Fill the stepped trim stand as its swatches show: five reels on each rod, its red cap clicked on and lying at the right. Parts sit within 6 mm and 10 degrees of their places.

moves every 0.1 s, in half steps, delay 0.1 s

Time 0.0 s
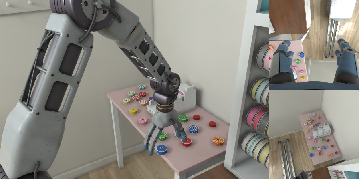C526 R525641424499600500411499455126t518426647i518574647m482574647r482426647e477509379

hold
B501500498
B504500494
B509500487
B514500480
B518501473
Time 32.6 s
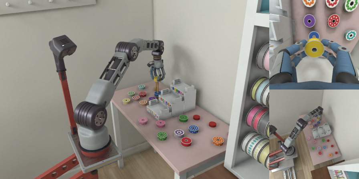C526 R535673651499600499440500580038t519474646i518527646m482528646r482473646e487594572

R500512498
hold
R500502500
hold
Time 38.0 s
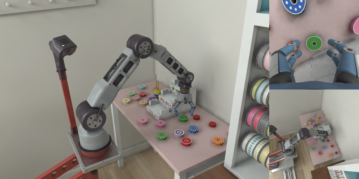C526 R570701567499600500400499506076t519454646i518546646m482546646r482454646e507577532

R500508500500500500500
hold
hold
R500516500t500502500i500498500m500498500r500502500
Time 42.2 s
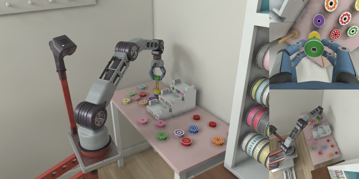C526 R536672651499600500405499531039t519472646i518527646m482528646r482472646e487593572

R500516500
R500516500
R500518500
R500522500
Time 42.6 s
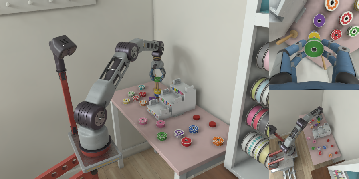C526 R536675651499600500405499531039t519472646i518527646m482528646r482472646e487594572

R500538500
R500554500
R500566500
R500564500
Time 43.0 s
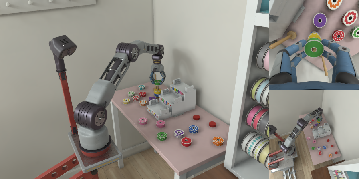C526 R536682651499600500405499531039t519472646i518527646m482528646r482472646e488596573

R500552500
R498532500
R500516500
R500504500
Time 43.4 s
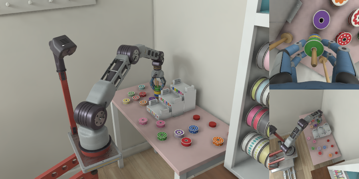C526 R535693651499600500405499531039t519472646i518527646m482528646r482472646e489599575

hold
hold
hold
hold
R500502500t499508498i500489497m500488497r500512497
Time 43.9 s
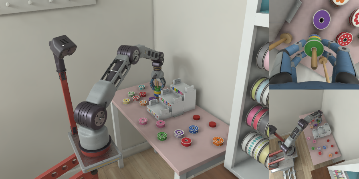C526 R536694651499600500405499531039t519472646i518527646m482528646r482472646e489599575

Rt500502499i500497499m500496499r500503499
R500502500t500499500i500501500m500501500r500499500
hold
Rt500499500m500501500
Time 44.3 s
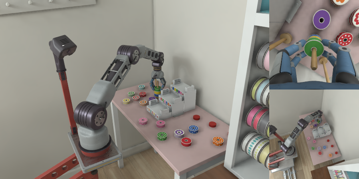C526 R536694651499600500405499531042t519470646i518529646m482529646r482471646e489599575

R500498500i500501500m500501500r500499500
R500484500t500497500i500503500m500503500r500497500
R500468500t500492500i500508500m500508500r500492500
R498458496t500489500i500512500m500511500r500488500
